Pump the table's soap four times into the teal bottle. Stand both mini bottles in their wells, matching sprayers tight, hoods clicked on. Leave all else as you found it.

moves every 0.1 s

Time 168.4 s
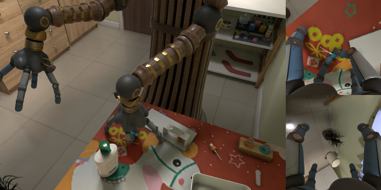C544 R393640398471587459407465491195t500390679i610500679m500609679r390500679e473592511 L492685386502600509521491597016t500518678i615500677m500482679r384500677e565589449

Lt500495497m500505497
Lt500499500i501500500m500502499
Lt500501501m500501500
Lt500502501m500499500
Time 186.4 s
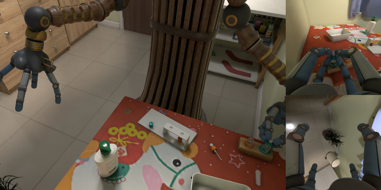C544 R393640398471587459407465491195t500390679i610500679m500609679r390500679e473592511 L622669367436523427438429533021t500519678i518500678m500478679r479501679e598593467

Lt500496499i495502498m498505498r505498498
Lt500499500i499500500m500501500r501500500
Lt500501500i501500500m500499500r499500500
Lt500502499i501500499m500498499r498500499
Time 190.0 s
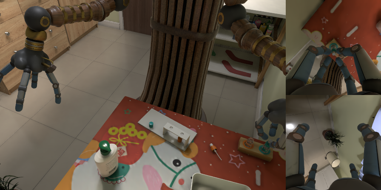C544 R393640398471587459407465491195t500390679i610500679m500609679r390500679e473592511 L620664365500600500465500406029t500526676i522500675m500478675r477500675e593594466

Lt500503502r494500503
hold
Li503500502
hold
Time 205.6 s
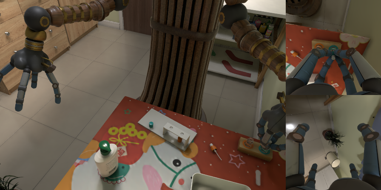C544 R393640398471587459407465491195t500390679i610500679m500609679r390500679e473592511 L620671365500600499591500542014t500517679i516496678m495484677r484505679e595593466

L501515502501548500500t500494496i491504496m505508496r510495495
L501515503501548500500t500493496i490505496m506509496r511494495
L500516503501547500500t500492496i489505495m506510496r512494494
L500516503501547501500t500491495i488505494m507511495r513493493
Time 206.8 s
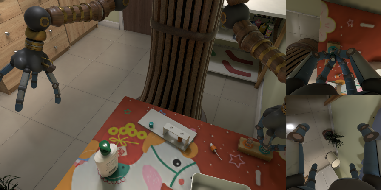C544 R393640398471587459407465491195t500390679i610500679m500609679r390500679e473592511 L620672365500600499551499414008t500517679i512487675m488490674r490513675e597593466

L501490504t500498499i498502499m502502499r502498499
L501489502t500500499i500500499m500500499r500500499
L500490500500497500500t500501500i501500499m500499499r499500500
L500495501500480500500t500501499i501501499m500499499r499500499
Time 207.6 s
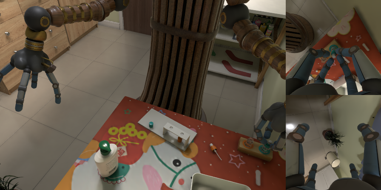C544 R393640398471587459407465491195t500390679i610500679m500609679r390500679e473592511 L620668365500600500596500471027t500525679i522492677m493478676r479510676e596593466

L500500501500454500500i506508502m507493503r492491503
L500499501500454500500i503505501m505497502r496491502
L500499501500454500500i502503501
L500500501500454500500
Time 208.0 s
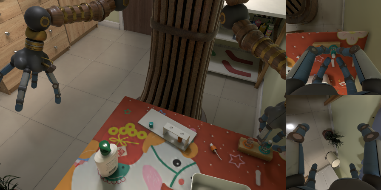C544 R393640398471587459407465491195t500390679i610500679m500609679r390500679e473592511 L620668365500600500591500541033t500526679i526499678m499474679r474501679e595593466

L500500501500454500500r499499500
L500499501500454500500t500496500i496501500m501504500r504499500
L500499501500454500500t500496498i496501498m501505498r505499498
L500499501500454500500t500496500i496500500m501504500r504500500
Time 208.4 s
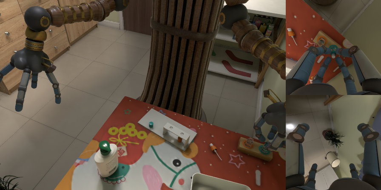C544 R393640398471587459407465491195t500390679i610500679m500609679r390500679e473592511 L620668365500600500542500591026t500523678i523500678m500477678r477500678e595593466

L500500501500454500500t500496498i496500498m500505498r504500498
L500500501500462500500t500498501i499500501m500502501r502500501
L500501501500480500500t500496501i497500501m500504501r503500501
L500502501t500497501
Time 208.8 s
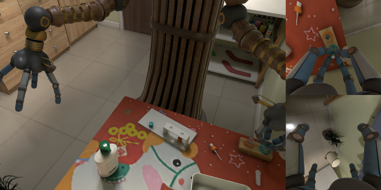C544 R393640398471587459407465491195t500390679i610500679m500609679r390500679e473592511 L620669365500600500499500600020t500519679i521500679m500480679r480500679e594593466

L500504501t500495500i496500500m500505500r504500500
L500504501t500494500i495500500m500506500r505500500
L500504502t500495500i495500500m500501500r505500500
L500506502500507500500t500500499i495500500r500500499
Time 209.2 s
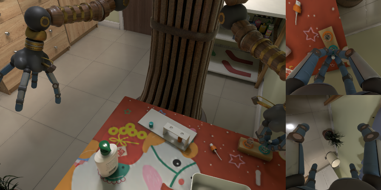C544 R393640398471587459407465491195t500390679i610500679m500609679r390500679e473592511 L620670365500600500501500600014t500516680i517500680m500482680r483500680e594593466

L500508501500526500500t500496498i497500498m500506497r504500498
L500509501500541500500t500492496i492501495m500512495r510500495
L500510501500546500500r511498495
L501510502500547500500t500490495i491502495m502513494r512498494
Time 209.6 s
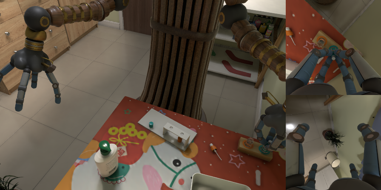C544 R393640398471587459407465491195t500390679i610500679m500609679r390500679e473592511 L620671365500600500557500582014t500516680i516498678m497483680r482502679e594593466

L501511502500547500500i490502495m502514493r513498494
L501512502501547500500t500489494i489502494m503515492r514498493
L500513502501547500500t500488494i488502494m503516492r515497492
L500514502501547500500i487503493m505517491r516496491
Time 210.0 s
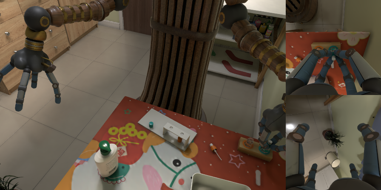C544 R393640398471587459407465491195t500390679i610500679m500609679r390500679e473592511 L620671365500600500597500526013t500516680i514495677m493484679r482507679e595593466

L500515502501548500500t500487493i487505493m506518491r517494491
L500515502501548501500t500486492i486506492m507518490r518492491
L500514502501547501500t500484491i486507492m509518490r518491491
L500513502501547500500
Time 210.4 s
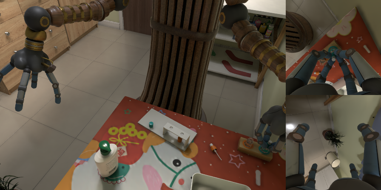C544 R393640398471587459407465491195t500390679i610500679m500609679r390500679e473592511 L620672365500600499590500457010t500517680i513490675m489487676r487511676e595593465

L499513502501548500500
L500512503501548500500
L500511503500535500500
L500511503500516501500
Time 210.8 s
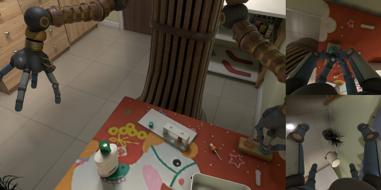C544 R393640398471587459407465491195t500390679i610500679m500609679r390500679e473592511 L620673364500600499552499415008t500516680i512487675m488488675r489512675e596593466

hold
L501511503501501500500
hold
Lt500486492i488510494m509515493r512491494
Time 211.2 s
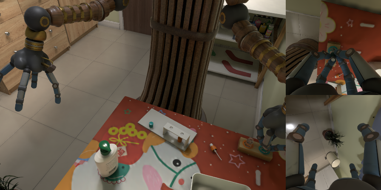C544 R393640398471587459407465491195t500390679i610500679m500609679r390500679e473592511 L620673364500600499551499414008t500516680i512487675m488488675r490512675e596593466

L501504504t500493497i494504498m504507498r506496498
L501493504t500501500i500500501m501500500r500499500
L501488503i501500500m500499500r499500500
L500489501t500501499i501500499m500499499r499500499
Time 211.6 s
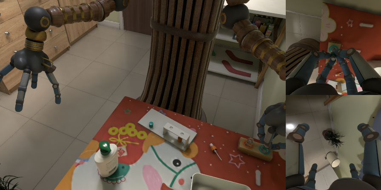C544 R393640398471587459407465491195t500390679i610500679m500609679r390500679e473592511 L620669365500600500551500414013t500519680i514487676m487486676r487513676e596594467

L499493501500488500500t500501499i502500499m501498499r499499499
L499497501500468500500t500502499i503500499m501497499r498499499
L500499501500457500500t500508499i511506501m505488501r490496501
L500499501500454500500i512509503m509488503r490493503
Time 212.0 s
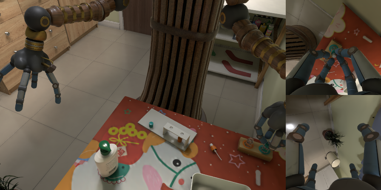C544 R393640398471587459407465491195t500390679i610500679m500609679r390500679e473592511 L620668365500600500586500448024t500524679i520490675m490480676r481511676e596593467

L500499501500454500500i509510503m509491503r491490503
L500500501500454500500t500501500i504507503m507496502r495492503
L501500501500454500500r497495501
L500499501500454500500i501502501r498497501
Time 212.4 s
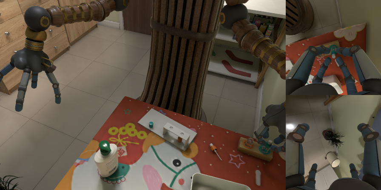C544 R393640398471587459407465491195t500390679i610500679m500609679r390500679e473592511 L620668365500600500599500517033t500527679i527499679m499474678r474501679e595593466

L500499501500454500500m501499500
L500500501500454500500i500501500
L500500501500454500500t500496500i496501500m501503501r503500500
L500499501500454500500t500497499i497501499m501502499r503500499
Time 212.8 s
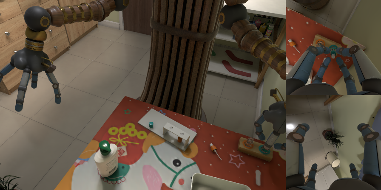C544 R393640398471587459407465491195t500390679i610500679m500609679r390500679e473592511 L620668365500600500563500577031t500525679i525500679m500474679r475500679e594593466

L500499501500455500500t500498500i498500500m500501500r502500500
L500499501500455500500t500498499i498500499m500502499r502500499
L500500501500456500500t500495498i493500497m500508497r507500497
L500501501499472500500t500496500i496500500m500503500r504500500
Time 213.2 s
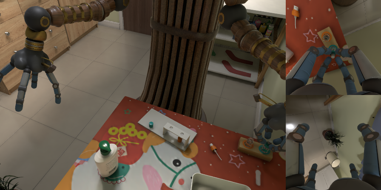C544 R393640398471587459407465491195t500390679i610500679m500609679r390500679e473592511 L620668365500600500503500600022t500521678i521500677m500479677r479500677e594593466

L500502501499490500500t500497501i497500501m500503501r503500501
L500503501t500498501i499500502m500501502r501500502
L500504501t500496501i496500501m500503501r504500501
L500504501t500495500i495500500m500505500r505500500
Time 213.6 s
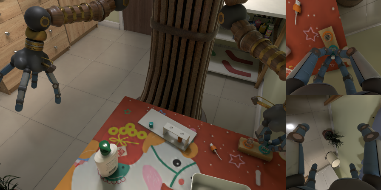C544 R393640398471587459407465491195t500390679i610500679m500609679r390500679e473592511 L620670365500600500499500600017t500517679i518500679m500481679r482500679e594593466

L500505501500503500500t500495500i494500500m500502500r506500500
L500506502500518500500t500497498i496500497m500504498r504500497
L500507502500536500500t500493495i489500493m500510494r511500493
L500508501500545500500t500489493i483501489m501517490r518499489
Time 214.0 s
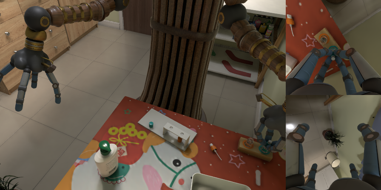C544 R393640398471587459407465491195t500390679i610500679m500609679r390500679e473592511 L620671365500600499535500594015t500516679i517499678m498482678r482502679e594593466

L500508501501547500500t500488493i482502490m503519490r519498489
L500508502501547500500m504517491r519497490
L500510502500547500500i483501491m503517491r518497490
L500511502500547500500
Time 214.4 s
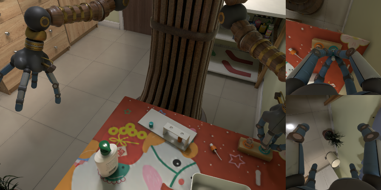C544 R393640398471587459407465491195t500390679i610500679m500609679r390500679e473592511 L620671365500600499587500548014t500516678i515497678m495482678r483505678e594593466

L500512502501547500500
L500513501501547500500
L500513501501547500500e504500499
L499513502501548500500
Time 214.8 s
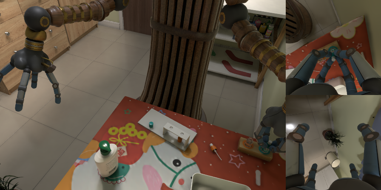C544 R393640398471587459407465491195t500390679i610500679m500609679r390500679e473592511 L620672365500600499598499480013t500516678i514493677m492484677r484508677e595593466

L499513502501548500500
L500512502501547501500
L500512502501547501500
L499512502501542500500
